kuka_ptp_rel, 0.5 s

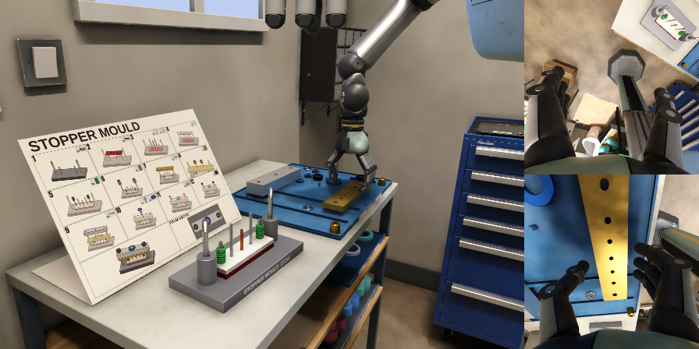R joints 75 86 -122 117 -46 -17 -45, 275 -431 57, -2 6 -100, -92 38 4, 67, tips 0 -44 145, 23 41 147, 0 41 147, -23 41 147. L joints 151 49 -126 136 -74 35 -101, 373 239 446, 0 0 -100, 0 -100 0, 126, tips 0 76 145, 23 -74 147, 0 -74 147, -23 -74 147. Torso joints 930. Base. Camera 355 640 418, 15 -94 -31, -99 -15 1

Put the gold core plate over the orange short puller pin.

R: PTP_REL {A1 -0.31, A2 -0.32, A3 -0.18, A4 -0.38, A5 0.54, A6 0.01, A7 -0.13}
R: GRIP(66.1)
